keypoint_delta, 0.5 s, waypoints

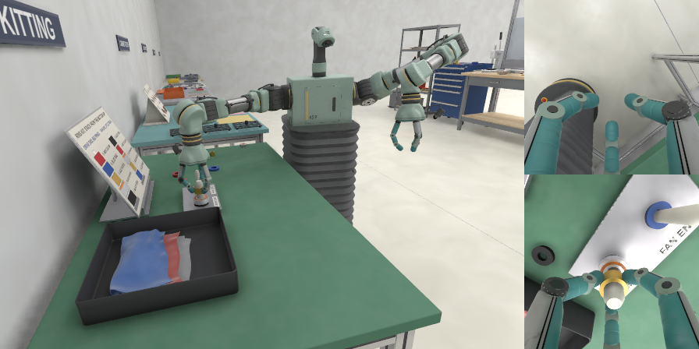R -227 407 943, 0 100 0, 93 0 36, 29, tips 0 -20 146, 20 12 147, -21 13 146. L 501 341 1072, 1 99 -17, 6 -17 -98, 38, tips 0 27 146, 23 -13 146, -23 -13 146. Base. Camera 481, -2 37 93, 100 5 0

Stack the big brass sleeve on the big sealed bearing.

R500512501513499504485499494t500509496i484492493m515493493 L500500500500501505501499496t500501500i500500500m500500500 B500500500
